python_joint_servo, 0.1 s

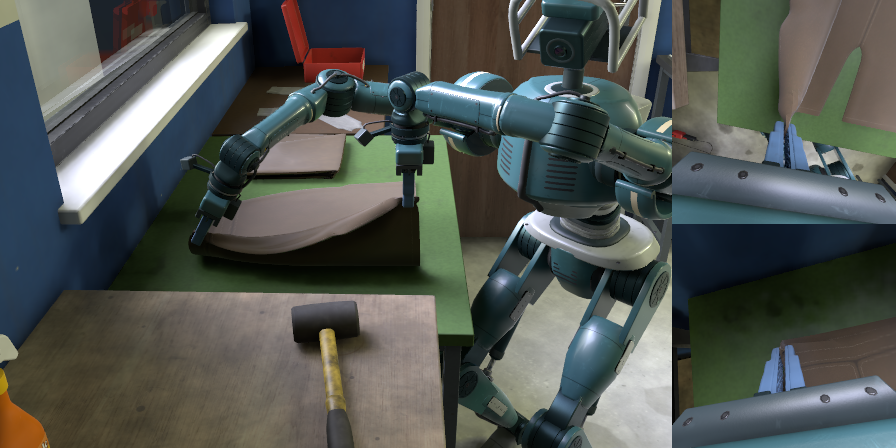R joints 106 40 -118 61 -99 68 -111, 658 -416 877, 36 -35 -87, -70 -72 0, 6. L joints 118 -2 -93 83 -62 89 -140, 374 -98 979, 0 -1 -100, -69 -72 1, 4. Torso joints 263. Base. Camera 1215 754 1565, -54 -70 -47, -77 63 -4
right.servo_j([1.846, 0.691, -2.051, 1.068, -1.728, 1.189, -1.936])
right.gripper.move(0.006)
left.servo_j([2.055, -0.030, -1.632, 1.451, -1.079, 1.552, -2.446])
left.gripper.move(0.004)
torso.move(0.263)
base.move(0.000, 0.000, 0.000)

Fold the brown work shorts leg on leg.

right.servo_j([1.860, 0.700, -2.049, 1.078, -1.728, 1.201, -1.941])
right.gripper.move(0.004)
left.servo_j([2.083, -0.073, -1.599, 1.423, -1.053, 1.574, -2.418])
left.gripper.move(0.000)
